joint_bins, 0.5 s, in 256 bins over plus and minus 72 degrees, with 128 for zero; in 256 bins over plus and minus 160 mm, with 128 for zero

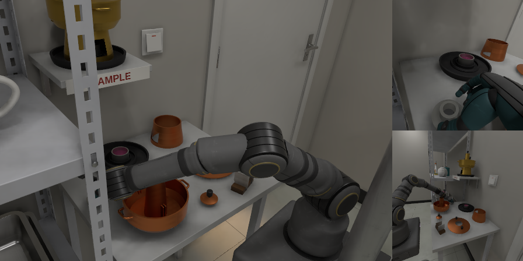R joints -71 49 -32 79 -34 45 146, 534 336 834, 51 29 -81, 50 -87 0, 33, tips 13 8 105, 13 71 105, 5 37 62. Torso joints 442. Base. Camera -100 656 1427, 59 -64 -49, -71 -70 7

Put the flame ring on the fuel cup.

128 129 128 127 128 128 128 106 128 128 128 128 128 128 128 128 128 128 128 128 128
